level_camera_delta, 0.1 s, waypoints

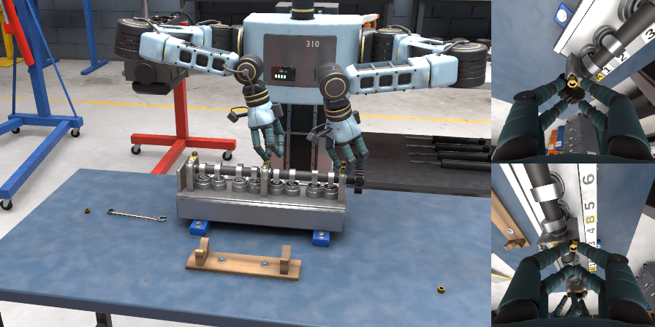R 65 526 1226, 27 96 -10, 35 0 94, 9, tips 19 -12 130, 19 13 130, -19 6 128, -19 -6 128. L 245 524 1158, 26 96 14, -45 -1 90, 20, tips 19 18 131, 19 -18 131, -19 -16 130, -19 16 130. Base. Camera 1516, 0 41 91, 100 1 0

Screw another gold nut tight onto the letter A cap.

R488500490500623500491t500507497i500489496m500495498r500505498 L486500508500377499500t500500500i500500500m500498501r500502501 B500501500
